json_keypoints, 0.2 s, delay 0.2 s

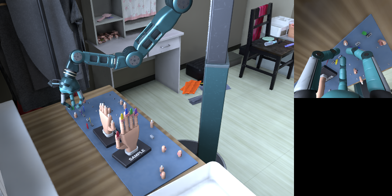R 549 307 86, 0 0 -100, -45 -89 0, 20, tips 0 -18 153, 16 9 153, -16 9 152. Base. Camera -41 1267 783, 19 -82 -53, -98 -20 -4
{"arm": {"points": [549.3, 306.2, 205.6, 557.9, 324.4, 85.7, 539.8, 289.1, 85.6], "thumb": [0.0, -18.1, 152.6], "index": [15.9, 9.2, 152.7], "middle": [-15.6, 9.0, 152.3]}, "base": [0.0, 0.0, 0.000]}

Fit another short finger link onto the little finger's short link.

{"arm": {"points": [556.4, 296.2, 186.8, 566.5, 313.6, 66.8, 546.8, 278.9, 66.8], "thumb": [0.0, -18.5, 153.0], "index": [15.8, 9.6, 152.7], "middle": [-15.3, 8.9, 152.4]}, "base": [-0.1, 0.0, 0.000]}
